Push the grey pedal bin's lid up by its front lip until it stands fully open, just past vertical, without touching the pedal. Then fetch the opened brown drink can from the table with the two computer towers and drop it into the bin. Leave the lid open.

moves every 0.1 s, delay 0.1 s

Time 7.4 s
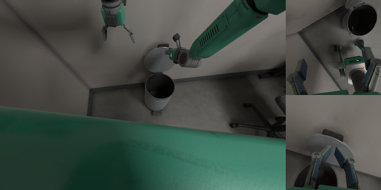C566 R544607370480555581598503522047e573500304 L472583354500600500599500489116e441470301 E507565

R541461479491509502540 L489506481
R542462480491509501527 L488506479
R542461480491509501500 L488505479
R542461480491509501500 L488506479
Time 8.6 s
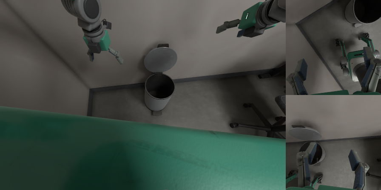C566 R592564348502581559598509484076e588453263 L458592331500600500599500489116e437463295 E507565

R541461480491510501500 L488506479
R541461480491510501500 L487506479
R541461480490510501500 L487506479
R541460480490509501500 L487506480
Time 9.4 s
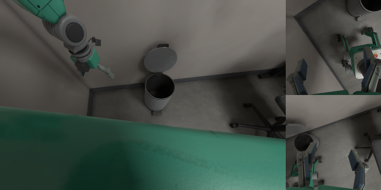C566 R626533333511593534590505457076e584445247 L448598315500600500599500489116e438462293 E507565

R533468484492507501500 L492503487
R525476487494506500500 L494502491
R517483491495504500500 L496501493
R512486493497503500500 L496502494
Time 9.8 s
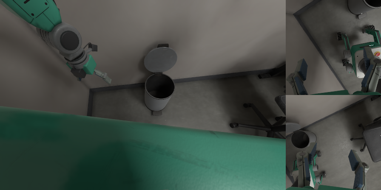C566 R637523328512596525586502449076e585446247 L446599311500600500599500489116e438462294 E507565

R511488494497503500500 L496501493
R510488494497503500500 L496501494
R506492496 L497500496
hold
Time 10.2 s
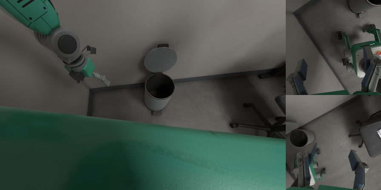C566 R641519326512597521584501446076e586446247 L445600309500600500599500489116e438462294 E507565

hold
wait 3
R498497499 L499498499
R497497498
hold
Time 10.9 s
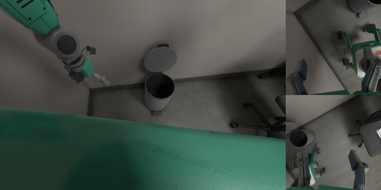C566 R641519326513597521584501446076e586446247 L445600309500600500599500489116e438462294 E507565

hold
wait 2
R499496499 L499496499
R499491499e498495504 L499492499e498494500
R499485499e498489504 L499487499e499489502
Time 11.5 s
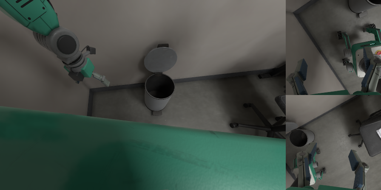C566 R641519326512597521584501446076e585445247 L445599309500600500599500489116e438461293 E507565

R499480500e499482504 L499482500e500484503
R499477500e501480503 L499478500e500480501
R499473499e500479502 L499473499e498476498
R499472498e500479501 L499472499e497475497
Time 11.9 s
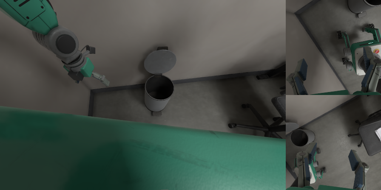C566 R641518326513597521584500446076e585445247 L444599309500600500599500489116e438460293 E507565

R499472499e500479501 L499473499e497476498
R499475499e501479502 L499476500e498478501
R499477500e501479502 L500477499e499479502
R499476499e501479502 L500477499e500479502
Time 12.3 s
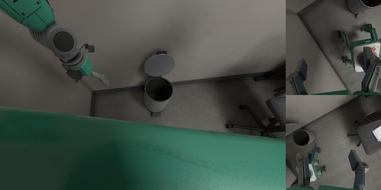C566 R641517326513597521584501446076e585445247 L444597309500600500599500489116e437459292 E507565

R499477499e500479503 L499478499e501480502
R499476499e500479502 L499478499e500480502
R498477499e501479502 L499478499e499480502
R498475499e501479502 L499477499e499479501
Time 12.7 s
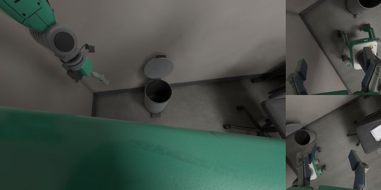C566 R641517326513597521584501446076e585446247 L445598309500600500599500489116e437461292 E507565

R499477498e500479502 L499477499e500480502
R499476499e500479503 L499477500e500479501
R499478499e501479503 L499478500e500480502
R499477499e501479503 L499478499e499480502
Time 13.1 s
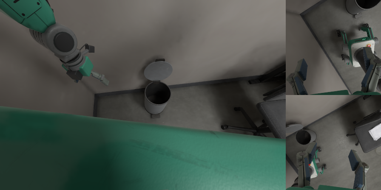C566 R641517326513597521584501446076e585445247 L444598309500600500599500489116e437459292 E507565

R499476499e501479502 L499477499e499479502
R499476499e501479503 L499477499e500479502
R498476499e500479502 L499477499e500479501
R498477499e500479503 L499478499e500480502
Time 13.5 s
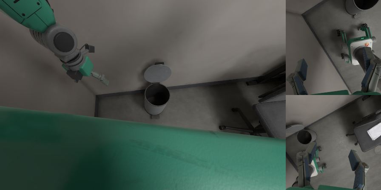C566 R641517326512597521584501446076e585445247 L444598309500600500599500489116e437460292 E507565

R498476499e501479502 L499477499e500479502
R499476499e501478502 L499477499e499479502
R499476499e501479503 L499477499e499479501
R499478499e501480503 L499479499e500481503
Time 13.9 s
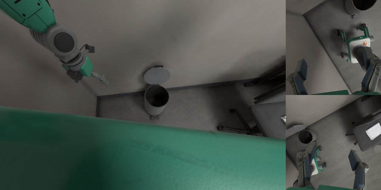C566 R641517326513597521584501446076e585445247 L444598309500600500599500489116e437460292 E507565

R499482499e501480504 L499483500e503484506
R499488499e501485504 L499489500e503489506
R499494499e501493503 L499494499e501495504
hold
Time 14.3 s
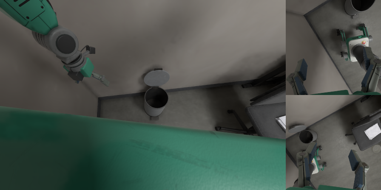C566 R641519326513597521584501446076e585446248 L444600309500600500599500489116e438462294 E507565

R498497498
hold
hold
E500462
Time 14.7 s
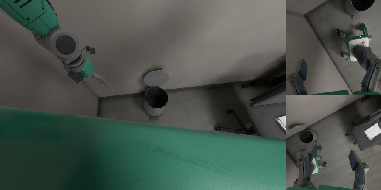C566 R641519326513597521584501446076e585446247 L444600309500600500599500489116e438462293 E507565

hold
hold
hold
hold
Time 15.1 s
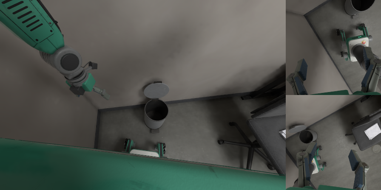C558 R641521324513597521584501446076e585448245 L444602307500600500599500489116e438464291 E507558

hold
hold
B499498500
B496493499
B493487498
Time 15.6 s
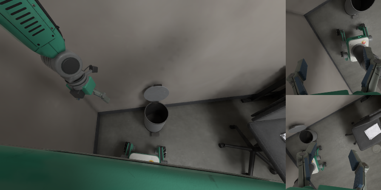C558 R641521323513597521584500446076e586448244 L445602306500600500599500489116e439465290 E507557

B490481498
B486475497
B483470496
B480465495
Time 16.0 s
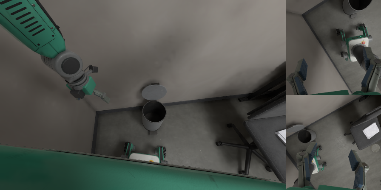C558 R641521323513597520584500446076e589448243 L445602306500600500599499489116e442464289 E507557

B477460495
B474455494
B472451493
B470447493
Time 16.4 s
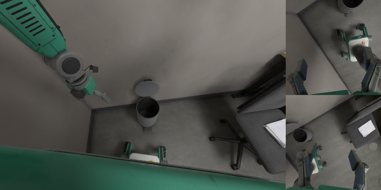C558 R641521323513597520584500446076e589448243 L445602306500600500599500489116e442464289 E507557

B467443493
B465440492
B464438492
B464436491
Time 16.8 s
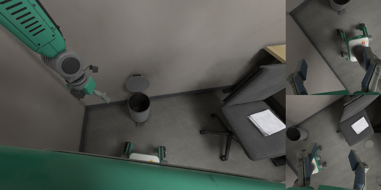C558 R641521323513597521584500446076e589448242 L445602306500600500599500489116e442464289 E507557

B462433491
B462432491
B461432491
B461433491
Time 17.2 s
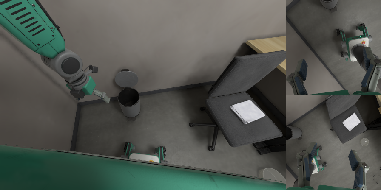C558 R641521323513597521584500446076e589448242 L445602306500600500599500489116e442465289 E507557

B461433491
B462434491
B463435491
B464437492
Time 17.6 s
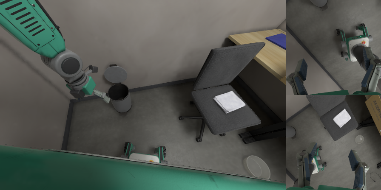C558 R641522323512597521584501446076e588448243 L444602306500600500599500489116e441465289 E507557

B466440492
B468443493
B470447493
B472451493
